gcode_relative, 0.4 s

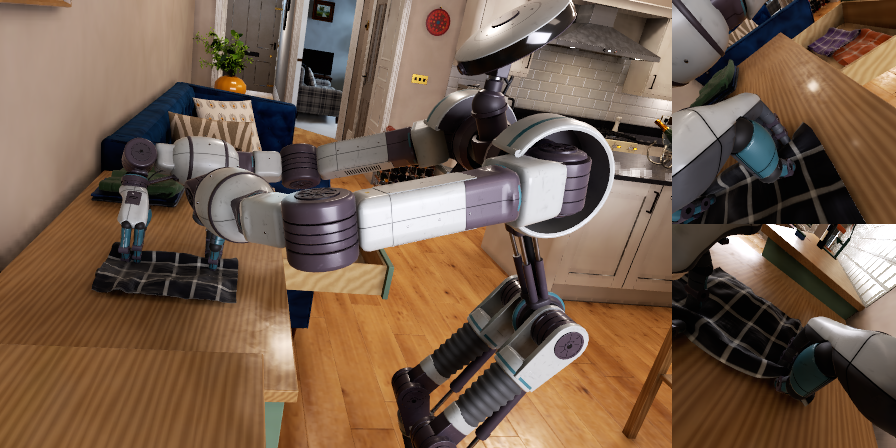R 895 -168 841, 1 0 -100, 1 100 0, 13, tips 22 41 153, 29 75 154, 6 72 154. L 699 -167 841, 0 1 -100, -1 100 1, 25, tips 21 -30 153, 30 -75 154, 6 -75 154. Base. Camera 659 1045 1436, -20 -91 -35, -98 16 15

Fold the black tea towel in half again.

T1 G91 G1 X0.3 Y-3.7 Z-0.5 A0.0 B0.0 C0.0 S2.2
T1 M100 (thumb) 0.3 6.2 -0.1
T1 M100 (middle) 0.0 -5.6 0.2
T2 G91 G1 X-0.1 Y-4.0 Z-1.2 A0.0 B0.0 C0.0 S7.0
T2 M100 (thumb) 0.5 0.3 1.0
T2 M100 (index) 0.0 5.4 0.1
T2 M100 (middle) 0.0 6.0 0.0
